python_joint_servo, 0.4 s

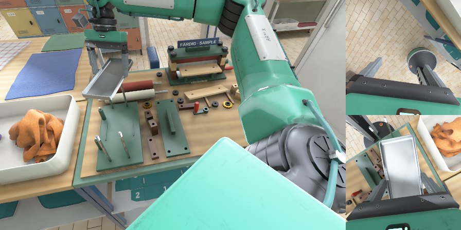R joints 108 46 -100 89 -58 92 -85, 598 -236 227, -20 27 -94, 79 62 1, 91. L joints -5 115 20 111 118 -94 28, 442 454 300, 0 0 -100, 0 -100 0, 110. Torso joints 631. Base. Head -44 47. Camera 113 -54 537, 49 -47 -74, -69 -72 0
right.servo_j([1.893, 0.805, -1.741, 1.548, -1.011, 1.602, -1.490])
right.gripper.move(0.091)
left.servo_j([-0.084, 2.002, 0.349, 1.945, 2.064, -1.632, 0.486])
left.gripper.move(0.110)
torso.move(0.631)
base.move(0.000, 0.000, 0.000)
head.move(-0.761, 0.823)

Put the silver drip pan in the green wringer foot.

right.servo_j([1.827, 0.771, -1.744, 1.735, -1.044, 1.560, -1.638])
right.gripper.move(0.081)
left.servo_j([-0.085, 2.005, 0.350, 1.943, 2.065, -1.632, 0.485])
torso.move(0.630)
